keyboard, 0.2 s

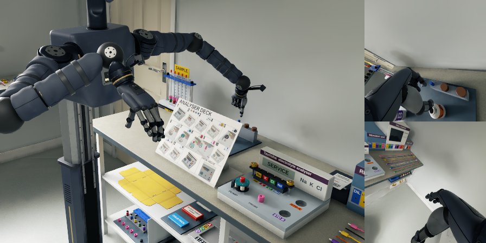R -93 435 972, 0 100 0, 82 0 -57, 96, tips 15 -12 123, 21 106 124, 4 106 125, -13 107 122, -28 104 102. L 337 732 1894, 0 100 0, -9 0 -100, 24, tips 15 -20 124, 15 -73 125, 6 -44 74, -9 -40 66, -21 -39 60. Base. Camera 894, 1 39 92, 100 -3 0

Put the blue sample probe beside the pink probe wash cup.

L> f20 w34 q3
